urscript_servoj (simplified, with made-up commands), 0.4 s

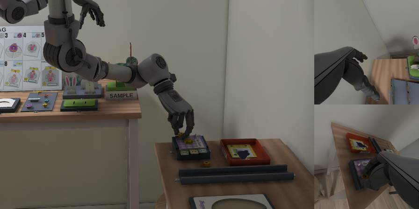R joints -1 -6 73 -45 -75 99, 385 -326 51, 0 0 -100, 7 -100 0, 17, tips 15 31 125, 22 64 126, 5 62 126, -12 43 56, -28 40 50. L joints 23 23 88 24 -74 -1, 593 424 282, 0 0 -100, -100 0 0, 96, tips 15 12 123, 26 -105 124, 5 -106 125, -16 -106 122, -40 -102 103. Torso joints 731. Base. Camera -656 -1325 609, 65 69 -31, 73 -68 0
right: servoj([-0.0177, -0.1048, 1.2800, -0.7827, -1.3040, 1.7251])
right: rq_move(210)
right: set_thumb([0.015, 0.031, 0.125])
right: set_index([0.022, 0.064, 0.126])
right: set_middle([0.005, 0.062, 0.126])
right: set_ring([-0.012, 0.043, 0.056])
right: set_little([-0.028, 0.040, 0.050])
left: servoj([0.3996, 0.4089, 1.5304, 0.4131, -1.2878, -0.0167])
left: rq_move(0)
left: set_thumb([0.015, 0.012, 0.123])
left: set_index([0.026, -0.105, 0.124])
left: set_middle([0.005, -0.106, 0.125])
left: set_ring([-0.016, -0.106, 0.122])
left: set_little([-0.040, -0.102, 0.103])
set_torso([0.731])
set_base([0.000, 0.000, 0.0000])

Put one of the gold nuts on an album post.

right: servoj([-0.2245, 0.0046, 1.5219, -0.4865, -0.8101, 0.8584])
right: rq_move(186)
right: set_thumb([0.015, 0.026, 0.125])
right: set_index([0.022, 0.068, 0.125])
right: set_middle([0.005, 0.067, 0.126])
right: set_ring([-0.012, 0.041, 0.062])
right: set_little([-0.028, 0.039, 0.056])
set_base([0.000, 0.000, 0.0002])
